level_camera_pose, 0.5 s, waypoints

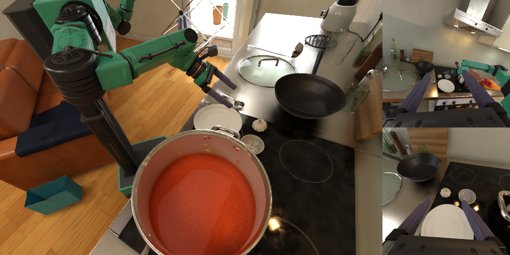R 110 416 485, 75 64 -17, -29 9 -95, 80. L -166 148 879, 70 13 -71, -63 -37 -69, 80. Camera 575, -5 77 64, 100 7 0
R527604371575564483471509405080 L459537470570513429437463431080

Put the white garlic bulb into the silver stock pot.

R548625369578558474468500405074 L459537470570513429437464431080
